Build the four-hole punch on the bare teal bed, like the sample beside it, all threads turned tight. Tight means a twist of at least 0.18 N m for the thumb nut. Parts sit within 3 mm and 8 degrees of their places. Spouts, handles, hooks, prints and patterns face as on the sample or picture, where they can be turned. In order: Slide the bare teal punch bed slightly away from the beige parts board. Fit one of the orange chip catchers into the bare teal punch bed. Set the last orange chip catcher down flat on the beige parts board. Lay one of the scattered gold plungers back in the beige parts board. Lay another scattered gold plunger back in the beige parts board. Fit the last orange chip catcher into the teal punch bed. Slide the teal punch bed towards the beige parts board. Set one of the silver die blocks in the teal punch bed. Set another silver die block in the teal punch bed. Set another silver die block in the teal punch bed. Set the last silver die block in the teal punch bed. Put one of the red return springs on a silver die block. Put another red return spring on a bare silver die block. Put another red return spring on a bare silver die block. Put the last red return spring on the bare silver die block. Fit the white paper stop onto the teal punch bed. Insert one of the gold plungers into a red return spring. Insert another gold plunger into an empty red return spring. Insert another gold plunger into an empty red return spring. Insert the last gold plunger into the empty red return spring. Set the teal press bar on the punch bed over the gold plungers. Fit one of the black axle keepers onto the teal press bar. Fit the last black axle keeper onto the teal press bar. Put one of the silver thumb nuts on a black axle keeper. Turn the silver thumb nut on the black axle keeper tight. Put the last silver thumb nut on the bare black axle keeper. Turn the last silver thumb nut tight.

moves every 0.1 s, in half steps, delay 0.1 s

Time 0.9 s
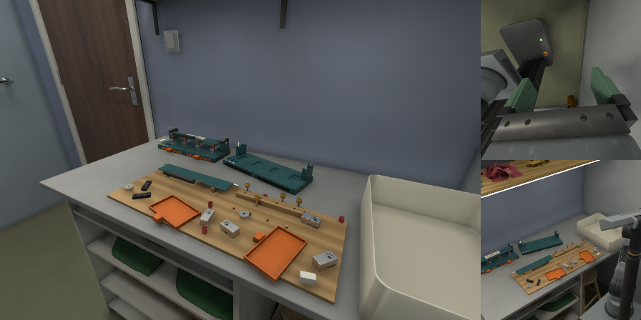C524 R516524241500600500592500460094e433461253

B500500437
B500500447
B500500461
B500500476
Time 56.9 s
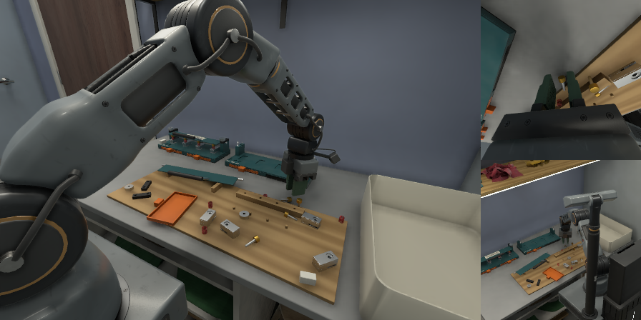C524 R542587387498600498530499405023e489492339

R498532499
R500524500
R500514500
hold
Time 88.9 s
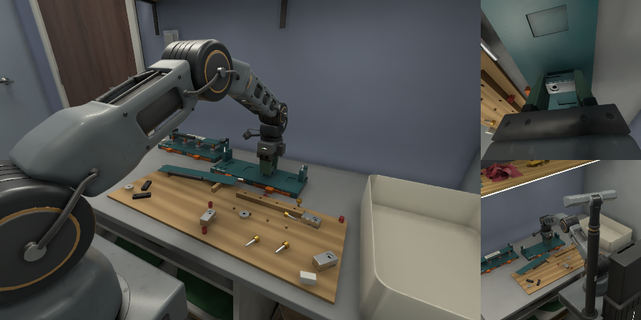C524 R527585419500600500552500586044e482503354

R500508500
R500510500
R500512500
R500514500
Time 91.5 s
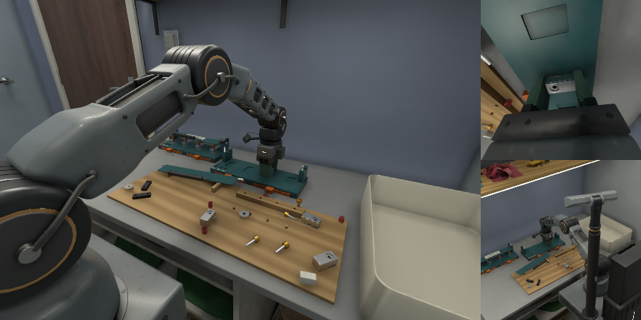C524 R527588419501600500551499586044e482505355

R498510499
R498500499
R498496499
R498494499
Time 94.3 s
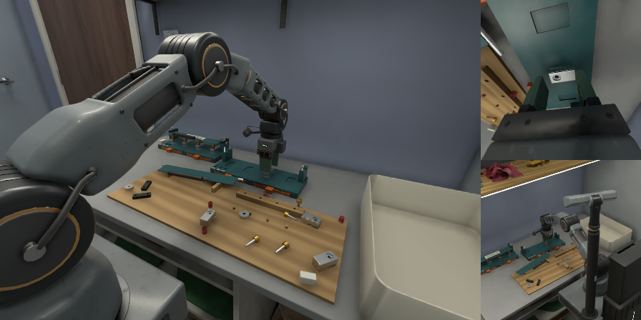C524 R527581417500600500552500586050e481501353

R533480404500508500500
R532492398500508500500
R532498398498508499500
R531498400498508499500
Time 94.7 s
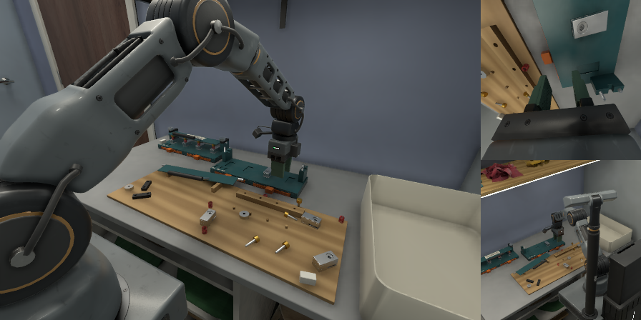C524 R534577396500600500557500582033e482489342

R532498398500508500500
R533500396499510502500
R532500401497510500500
R532504405498508499500
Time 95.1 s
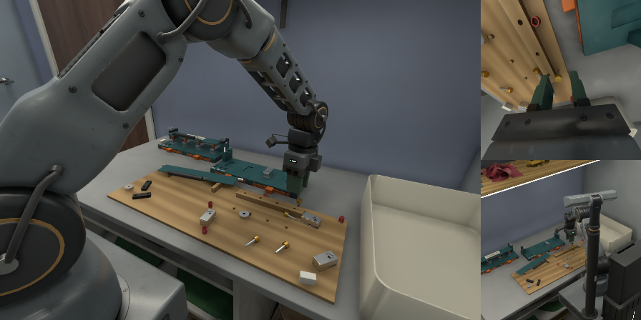C524 R541577374500600500562500578032e484481331

R525512423
R518518445
R508512473
R503504490
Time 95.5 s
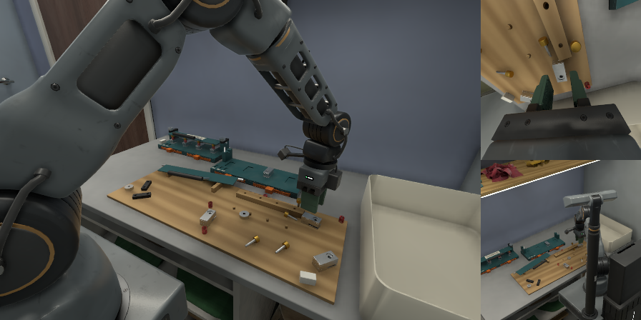C524 R546579359500600500564500576032e486479324

R500500500
hold
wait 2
R500520500
R503540500502498501500
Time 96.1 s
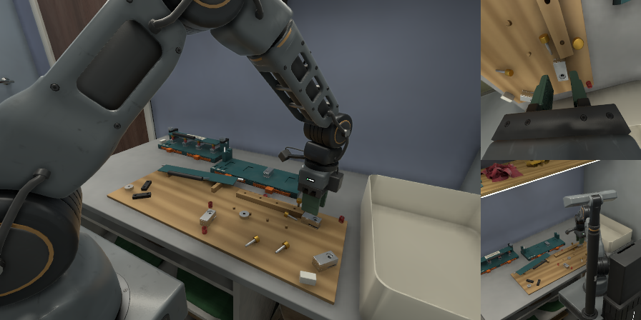C524 R546579358500600500564500577032e486479323

R503542500
R500532500500498500500
R498518499
R500506500
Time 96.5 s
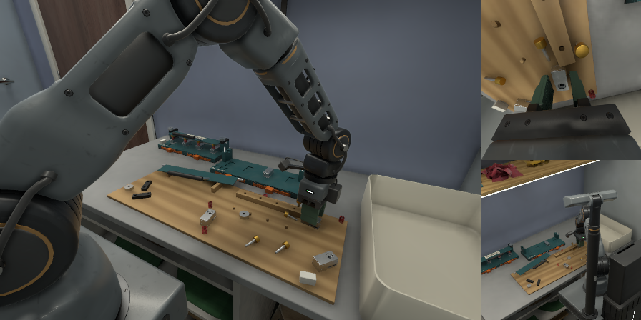C524 R546587358500600500563500577032e490483325

hold
R500498500500500500483
R500500500
R500500500
hold
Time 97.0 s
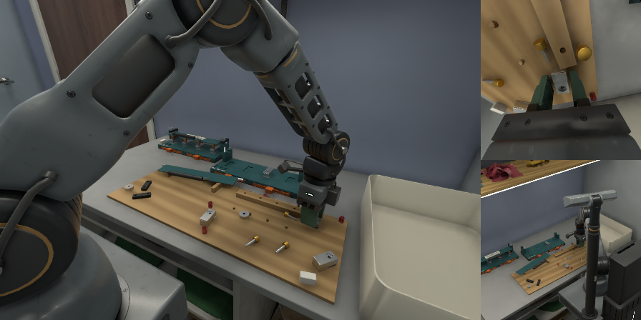C524 R546588358500600500563500577032e490483325

hold
hold
hold
hold
R500476500
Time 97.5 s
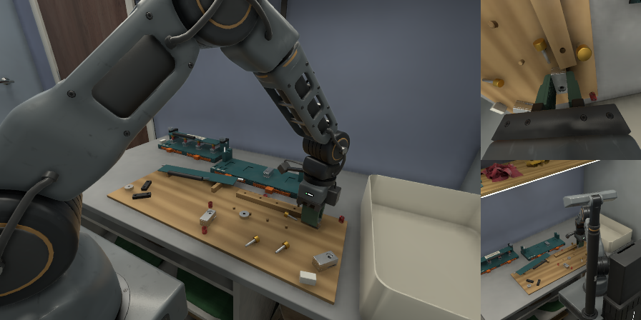C524 R546588358500600500563500577022e490483325

R498450503500504500504
R490432520500520500500
R479430542500538500500
R468454566500546500500
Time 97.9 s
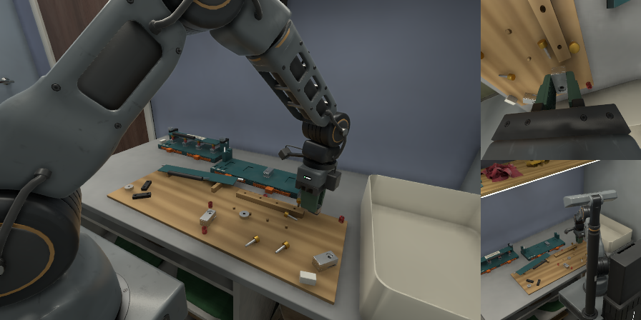C524 R544575363500600500574500567021e484478324

R456484585500546500500
R451504594500546500500
R450506596500548500500
R451508594502548501500
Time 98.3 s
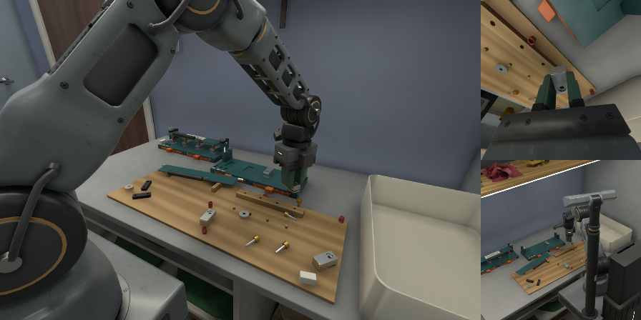C524 R535574380500600499591500541022e481479330

R451508594502546501500
R450508596502548501500
R450508596500548500500
R451508594500548500500
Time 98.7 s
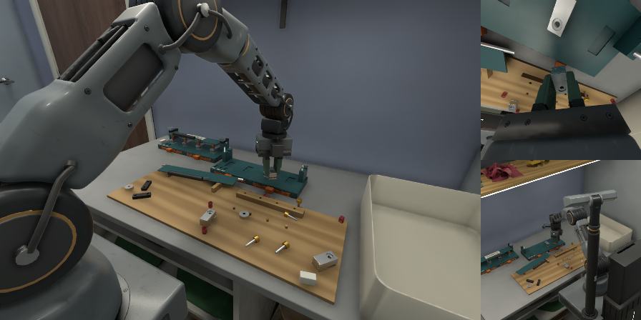C524 R524576401500600500600500507022e478484341

R451508594500548500500
R451512594502548501500
R453516588502546501500
R465524567500548500500
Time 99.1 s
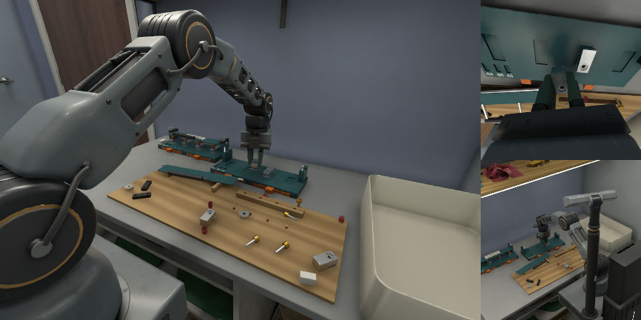C524 R514578421500600499596500471022e475494352

R481528541501544498500
R491520518503528500500
hold
R500498500
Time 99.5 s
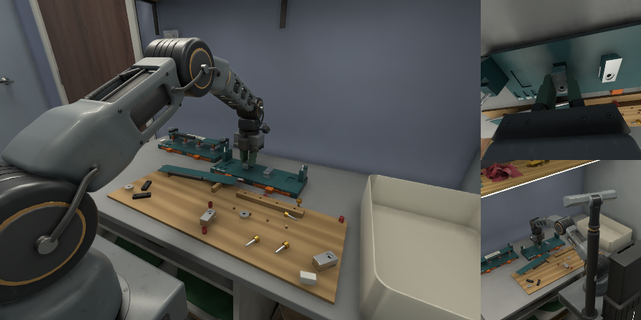C524 R510583429500600500585500448022e473502359

hold
hold
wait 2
R501504498
R501506498
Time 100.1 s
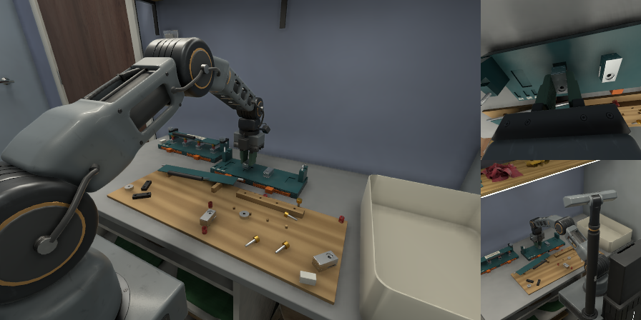C524 R510583429500600500586500448022e473502359

R501508498
R500508500
R500510500
R500512500
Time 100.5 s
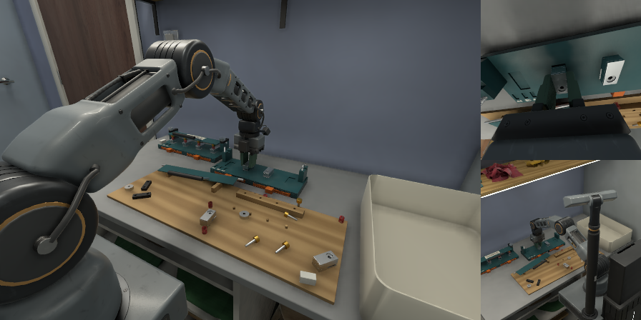C524 R510585429500600500586500448022e474502359

R500514500
R500518500
R500524500
R500530500
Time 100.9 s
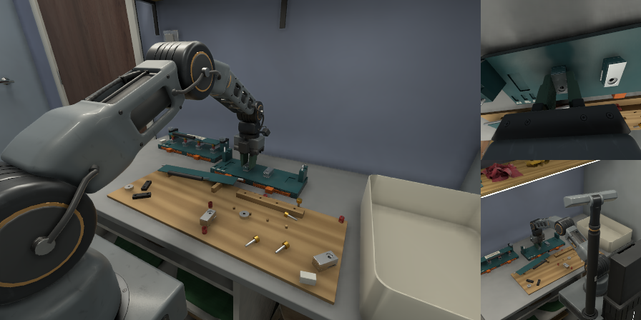C524 R510585429500600501586500448022e474503359

R500536500
R500540500
R500540500
hold
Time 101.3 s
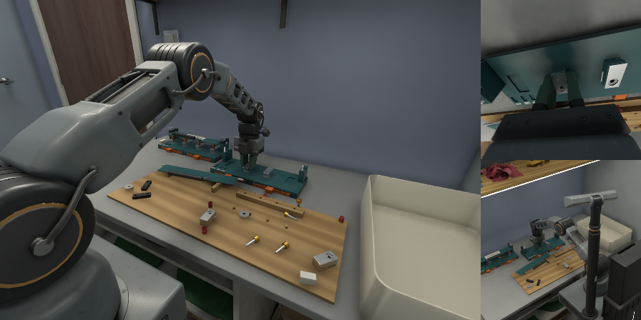C524 R510586429501600501586500448022e474504359

hold
R501520498
R500504497
R500500497
R500496500
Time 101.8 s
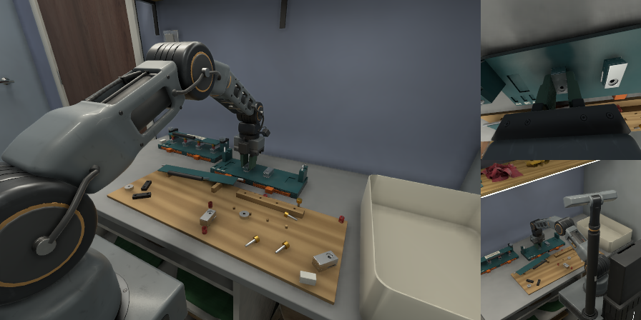C524 R510586429500600501586500448022e474503359

hold
hold
R500496500497500500510
R500496500497500500507
hold
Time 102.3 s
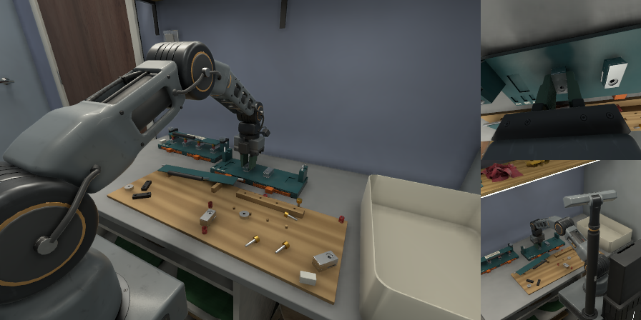C524 R510586429500600500586500448022e474503359

hold
hold
hold
hold
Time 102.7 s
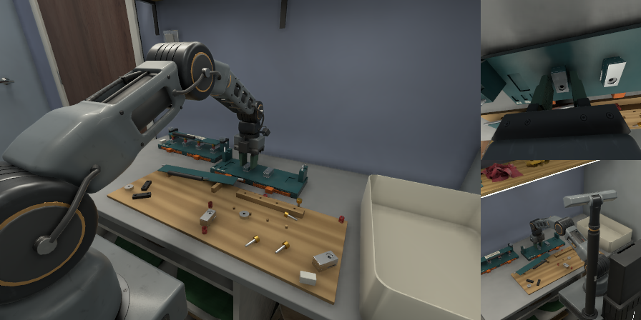C524 R510585429500600500586500448032e474503359

hold
hold
hold
hold
R498478493
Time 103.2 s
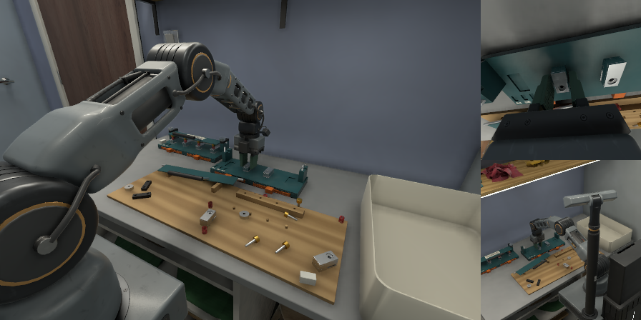C524 R510585429500600499586500448029e474504359

R492456484500504500521
R479456455500524500500
R466472427500544500500
R459484409500552500500
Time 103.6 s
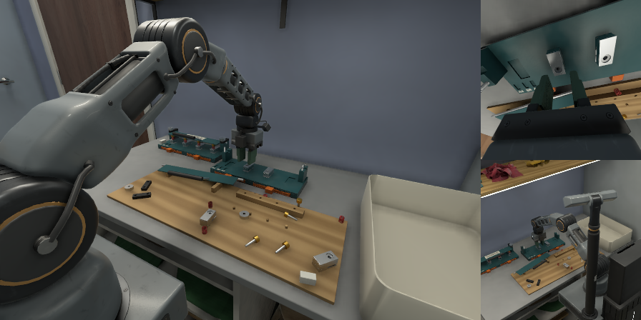C524 R507578422500600500579500438037e472495355

R458492405500554500500
R458498405499556502500
R458500405499556502500
R455500406500554500500
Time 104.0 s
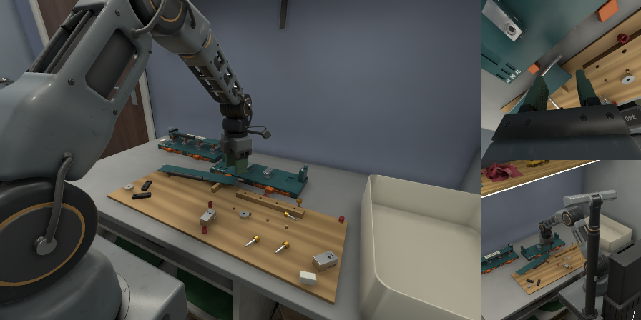C524 R497577402500600500548500412050e466479342

R455500406500554500500
R456500407499554502500
R458500405497554500500
R456500407497554500500
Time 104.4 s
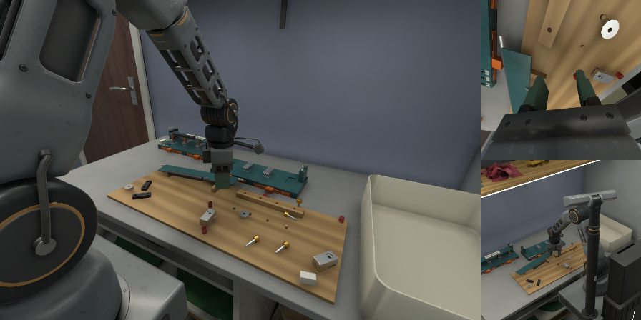C524 R488577382500600500508500400050e459468329

R457504410499556502500
R467512428499554502500
R477518449500550500500
R488514473500532500500
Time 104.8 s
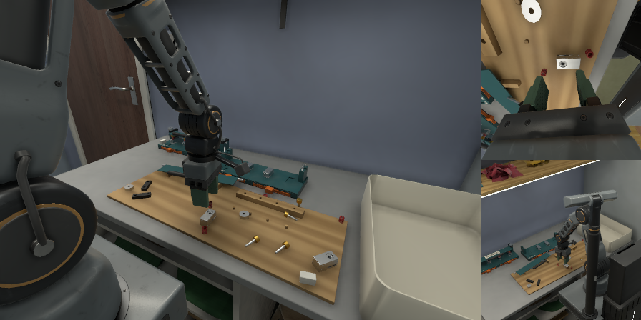C524 R480578364500600500468500405050e453463318

hold
hold
hold
R499514502
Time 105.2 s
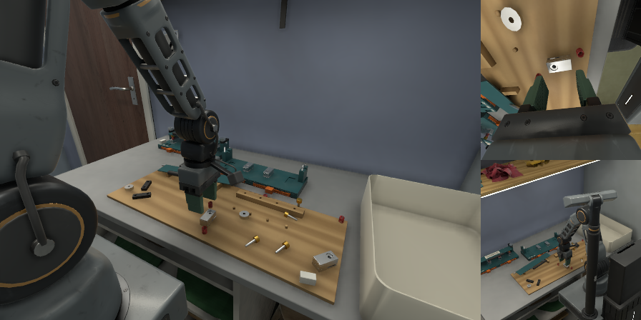C524 R479579362500600500459500409050e453463316

R499528502
R500536500
R500536500
R500532500
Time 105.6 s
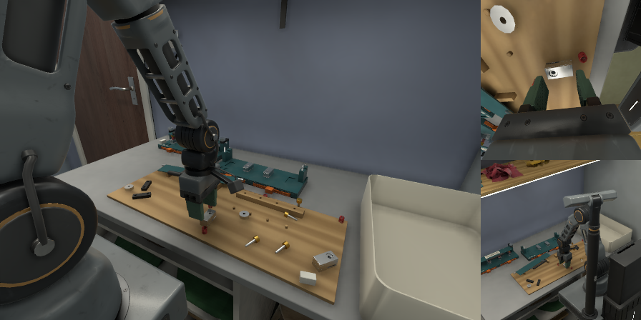C524 R478585362500600500459500409050e455464321

R500522500
R500510500
hold
hold
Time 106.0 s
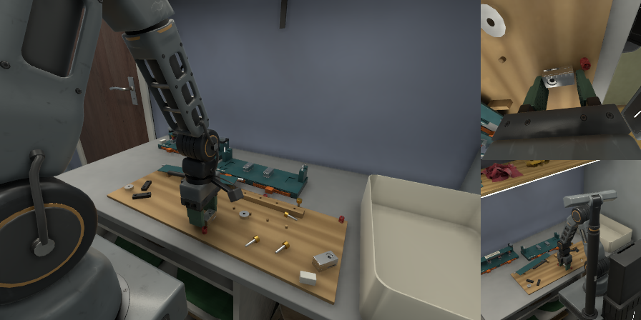C524 R478589362500600500459500409050e457466325

R500500500498500499487
hold
hold
hold
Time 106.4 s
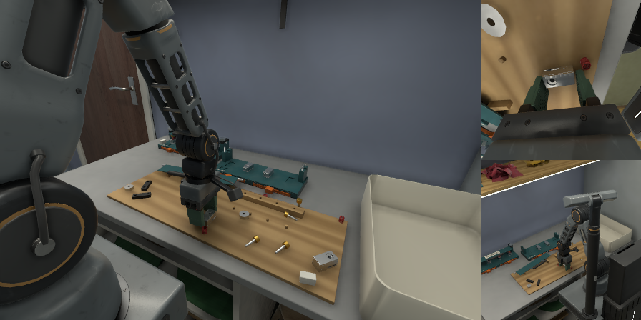C524 R478589362501600499459499409044e457466325

hold
hold
hold
R500500500500500500504
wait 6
R502478501
R502458504502496501500
R503450512502472501500
